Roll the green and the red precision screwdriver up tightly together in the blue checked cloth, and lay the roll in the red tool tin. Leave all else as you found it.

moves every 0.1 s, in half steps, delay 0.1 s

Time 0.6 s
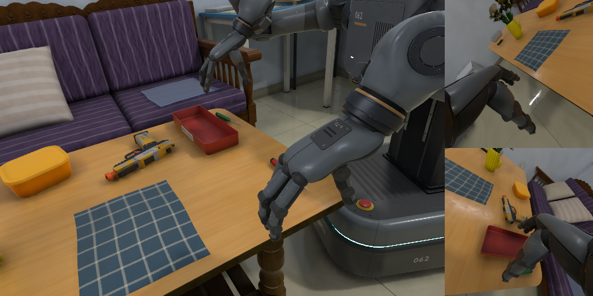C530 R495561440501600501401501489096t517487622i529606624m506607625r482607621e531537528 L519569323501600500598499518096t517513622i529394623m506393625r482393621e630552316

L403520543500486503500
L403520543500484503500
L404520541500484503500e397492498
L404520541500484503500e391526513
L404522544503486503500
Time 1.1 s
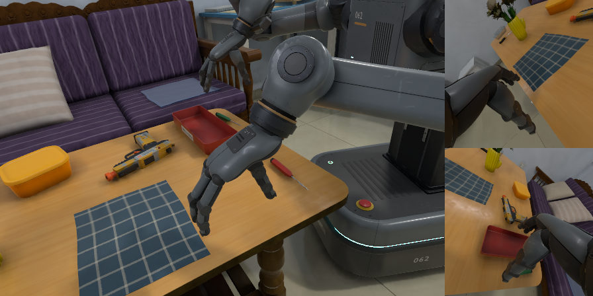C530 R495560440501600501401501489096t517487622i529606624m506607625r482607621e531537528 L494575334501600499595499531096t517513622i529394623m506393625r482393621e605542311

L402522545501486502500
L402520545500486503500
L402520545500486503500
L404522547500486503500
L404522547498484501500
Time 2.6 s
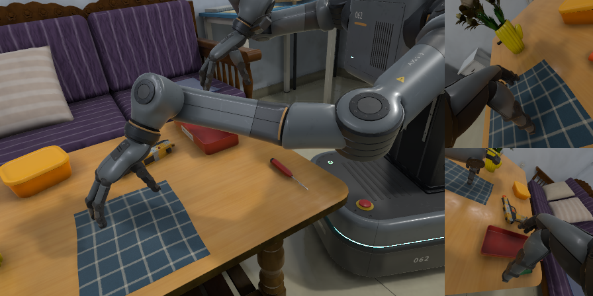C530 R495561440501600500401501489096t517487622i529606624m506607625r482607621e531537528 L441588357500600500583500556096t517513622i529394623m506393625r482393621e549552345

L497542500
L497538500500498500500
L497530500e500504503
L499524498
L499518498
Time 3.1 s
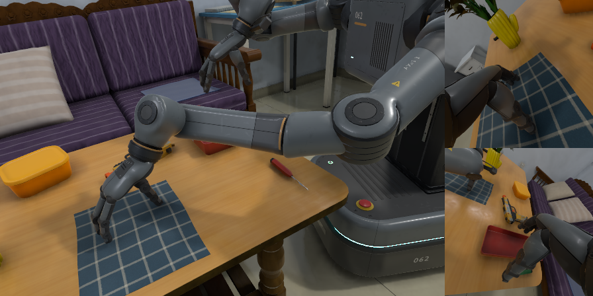C530 R495561440501600500401501489096t517487622i529606624m506607625r482607621e531537528 L440597357500600500582500557096t517513622i529394623m506393625r482393621e549555347

L500514500
L503514500
L503514500
hold
hold
L508512504502508496500m500500501
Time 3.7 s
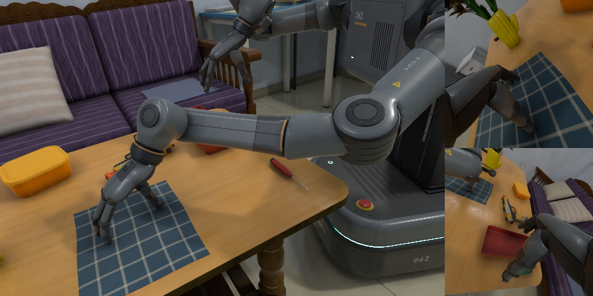C530 R496560440501600500401501489096t517487622i529606624m506607625r482607621e531537528 L440598357499600499582502557096t517513622i529394623m506393624r482393621e549556347

L515512508502516496500
L520512512503520497500
L522510513503520497500m500504501
L524510513502520496500
L526510515502524496500m500505502
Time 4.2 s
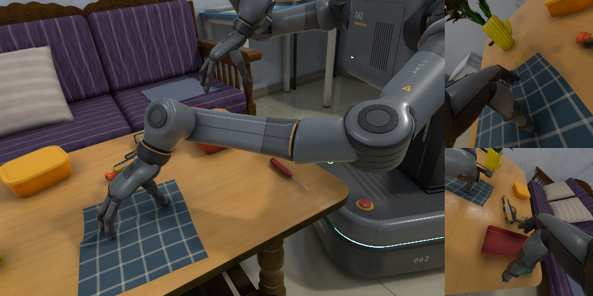C530 R495560440501600500401501489096t517487622i529606624m506607625r482607621e531537528 L443598359499600500589501546096t517512622i529394623m506390624r482393621e553557343

L528510515500528497500m500506502
L531510518500530497500t500501500
L533510517502530496500m500506501
L533510517502532496500m500506501
L533510517502532496500m500506501
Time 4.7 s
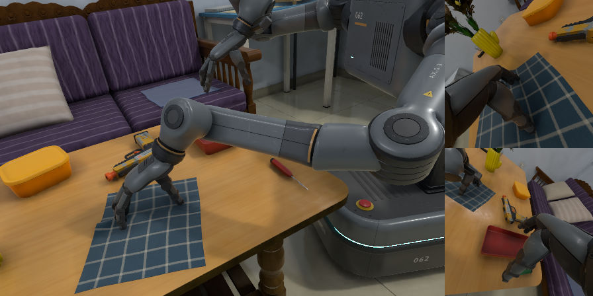C530 R495560440501600500401501489096t517487622i529606624m506607625r482607621e531537528 L450598363498600499597502523096t517513622i529394623m506391625r482393621e560558336

L533510517502530496500m500506501
L531510516502530496500
L533510514502532496500e522488476
L535510510502532496500
L535510507500532494500
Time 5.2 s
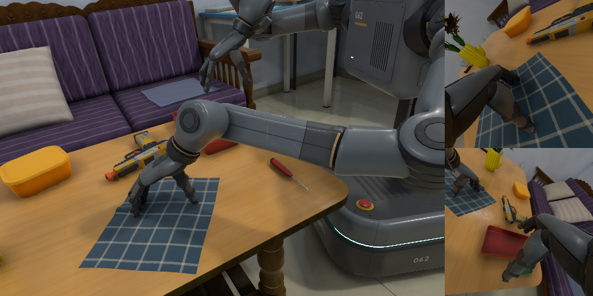C530 R495560440501600500401501489096t517487622i529606624m506607625r482607621e531537528 L458598367498600499600502495096t517513622i529394623m506393624r482393621e566557329

L536510506500530494500
L538510505502530496500
L537510503502532496500m500504501
L535510502500532494500
L535510502500532494500
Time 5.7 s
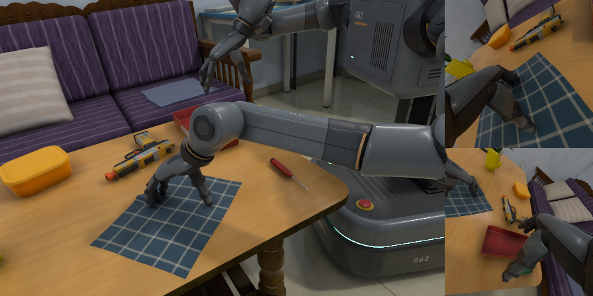C530 R495560440501600500401501489096t517487622i529606624m506607625r482607621e531537528 L467598368498600500595502468096t517513622i529394623m506394625r482393621e573554324

L535510502500532494500
L535510502499530496500
L535510502499530496500
L535510502500532494500
L533510501499532493500t500499500
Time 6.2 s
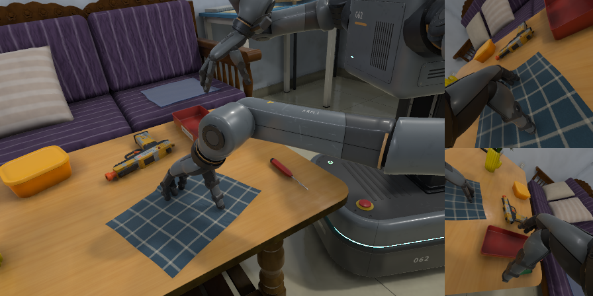C530 R495560440501600500401501489096t517487622i529606624m506607625r482607621e531537528 L475599369497600500582502443096t517513622i529394623m506393624r482393621e578551320

L532510504498532494500m500503501
L532510504499532496500
L529510504499530496500t500501500
L525510505498526494500
L522510505498522494500
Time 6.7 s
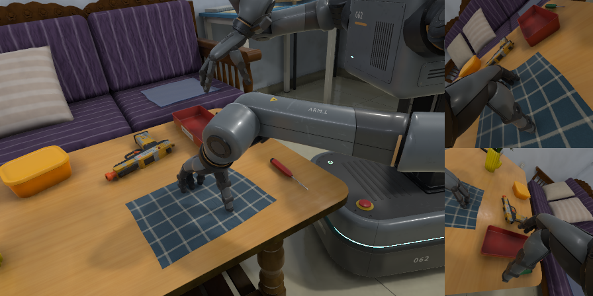C530 R495560440501600500401501489096t517487622i529606624m506607625r482607621e531537528 L483599370498600501563502423096t517513622i529394623m506393624r482393621e580549318

L521510503499522496500
L521510503499520496500
L518510503498518494500
L513510503496512495500
L507510502497506497500
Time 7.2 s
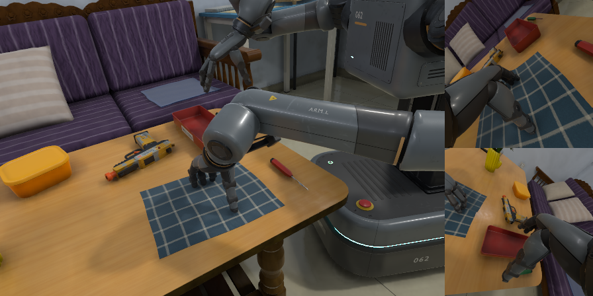C530 R495560440501600500401501489096t517487622i529606624m506607625r482607621e531537528 L487598371498600501549502413096t517513622i529394623m506393624r482393621e581549318

L506510500
hold
hold
L502510499496496495500
L500510497496492495500m500503502
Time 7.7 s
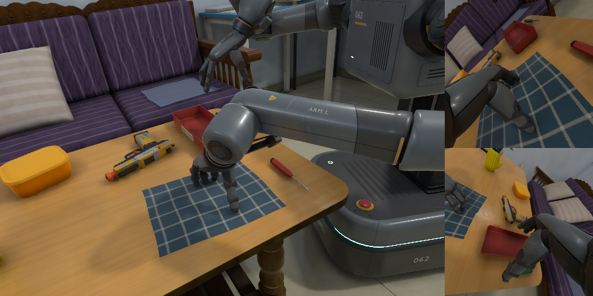C530 R495560440501600500401501489096t517487622i529606624m506607625r482607621e531537528 L487598371498600501547502412096t517513622i529394623m506393624r482393621e581549318

L498510494497490497500
L498508494497490497500
L499502496
L500492497497496497500m500504501
L499476498497494497500
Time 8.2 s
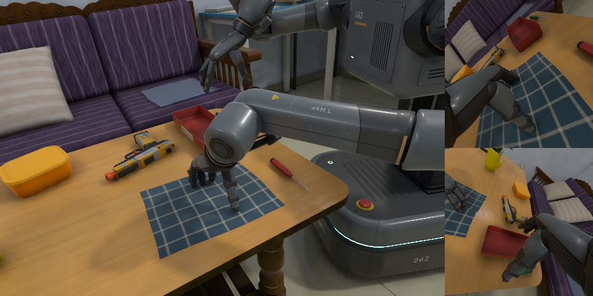C530 R495561440501600500401501489096t517487622i529606624m506607625r482607621e531537528 L487598370499600501553501415096t517513622i529394623m506393626r482393621e581548317

L500460497499490498500m500501499
L505452488499482498500m500498499e514466486
L512452477499474498500m500497499
L516450466500468500500
L519452460500466500500
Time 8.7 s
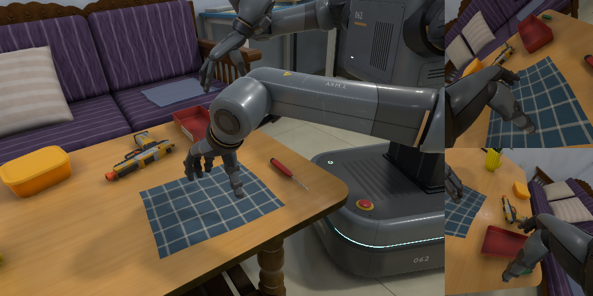C530 R495560440501600500401501489096t517487622i529606624m506607625r482607621e531537528 L488587367500600500566500425096t517513622i529394623m506394625r482393621e584542315

L521452459500464500500
L522452458500464500500
L521452456500464500500
L519452458500466500500
L521452459500466500500
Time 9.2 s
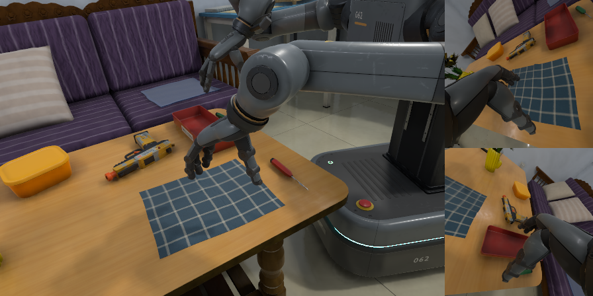C530 R495560440501600500401501489096t517487622i529606624m506607625r482607621e531537528 L494574355500600500587500451096t517513622i529394623m506393625r482393621e597528310

L522452458500464500500
L521452456500464500500
L521452459500464500500
L521452459499464498500
L521452459499464498500
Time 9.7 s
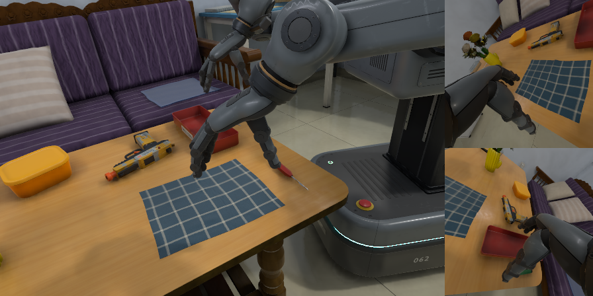C530 R495561440501600500401501489096t517487622i529606624m506607625r482607621e531537528 L500562344500600500599500483096t517513622i529394623m506393625r482393621e609506313

L519452458500464500500e532418544
L521452459500466500500
L517460465500472500500
L512470474500478500500
L507484486500488500500
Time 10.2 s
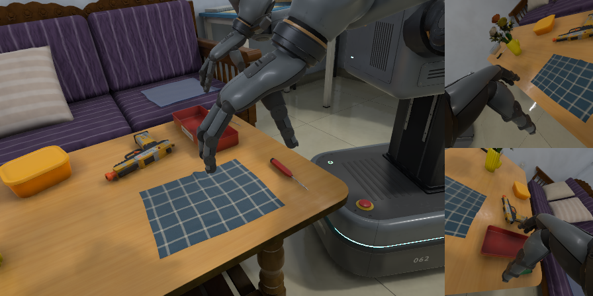C530 R495560440501600500401501489096t517487622i529606624m506607625r482607621e531537528 L504551334500600500599500511096t517513622i529394623m506393625r482393621e617486324

hold
L502500499
L500500500499500498500
L500500500
hold
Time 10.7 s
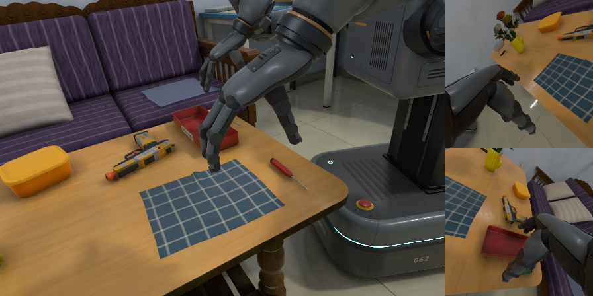C530 R495560440501600500401501489096t517487622i529606624m506607625r482607621e531537528 L505549333500600500599500517096t517513622i529394623m506393625r482393621e618484325

B499500501
B491500511
B479499528
R504496499 L506496498 B468499545
R505496496 B466498548
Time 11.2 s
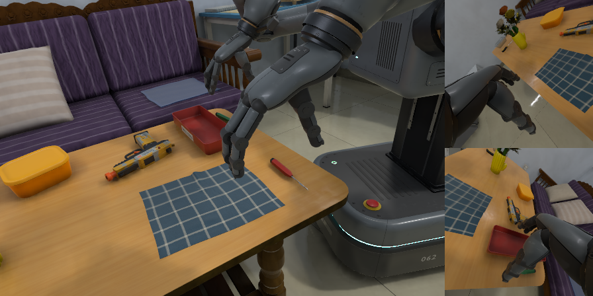C530 R501561434501600500401501484096t517487622i529606623m506607625r482607621e532537525 L516549328501600500598499522096t517513622i529394623m506393625r482393621e626484326

B473499537
B486500518
R495502504 L494502502
hold
hold
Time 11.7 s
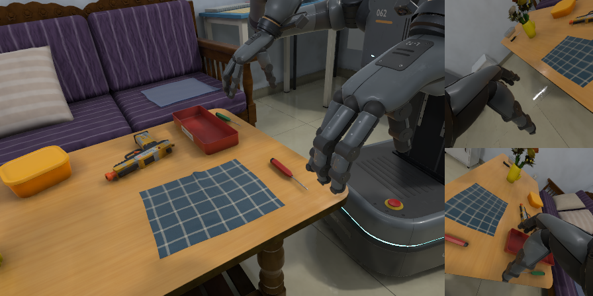C530 R511560425501600501403501475096t517487622i529606623m506607625r482607621e534537516 L536549320500600500595500530096t517513622i529394623m506393625r482393621e650484329

hold
hold
hold
R500502500 L500502500
R500514500e500514500 L500512500e500514500
R500530500e500530500 L500530500e500530500
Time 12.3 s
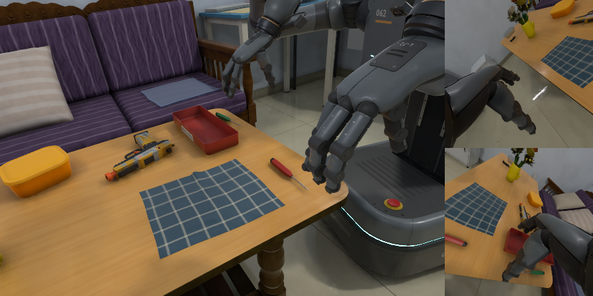C530 R511561425501600501403501475096t517487622i529606623m506607625r482607621e535537517 L536549320500600500595500530096t517513622i529394623m506393625r482393621e649484328

R500544500e500542500 L500544500e500542500
R500552500e501546502 L500552500e499544498
R500550500e501546502 L500552500e499544498
R500542500e500542500 L500544500e500542500
R500540500e500540500 L500540500e501540502
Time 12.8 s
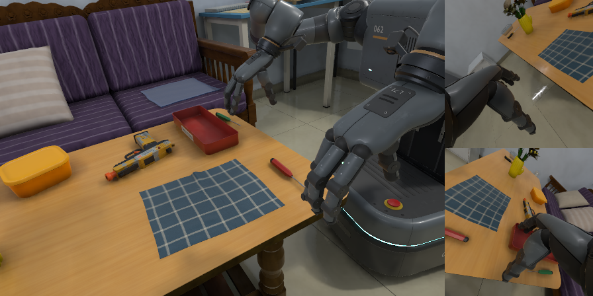C530 R511573425501600501403501475096t517487622i529606623m506607625r482607621e535547517 L536562320500600500595500530096t517513622i529394623m506393625r482393621e648494328

R500540500e500542500 L500538500e501542502
R500542500e500544500 L500542500e500544500
R500540500e500542500 L500540500e500544500
R501532502e499538498 L498532501e502542499
R501516502e499524498 L498516501e501528502
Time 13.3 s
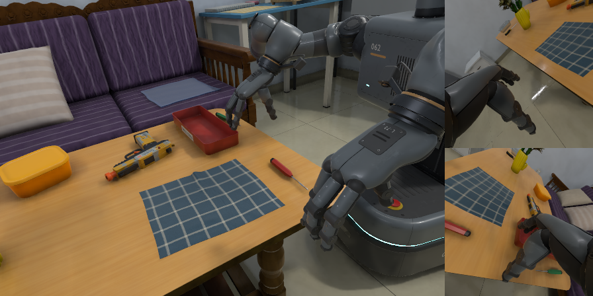C530 R511584425501600501403501475096t517487622i529606623m506607625r482607621e535559517 L536573320501600500595500530096t517513622i529394623m506393625r482393621e648506328

R500504500 Le501510502
hold
hold
hold
hold
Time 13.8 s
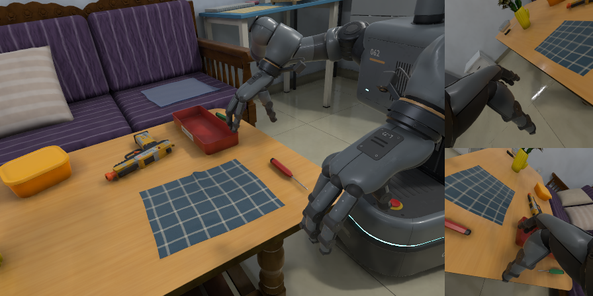C530 R511585425501600501403501475096t517487622i529606623m506607625r482607621e535562517 L536574320500600500595500530096t517513622i529394623m506393625r482393621e649509328

Rm500497500
Rm500480498r501487501
Rm500453484r503461495
Ri500499500m500445461r505440469
Rm500461456r504450452
Rm500485468r501476454 L502500499
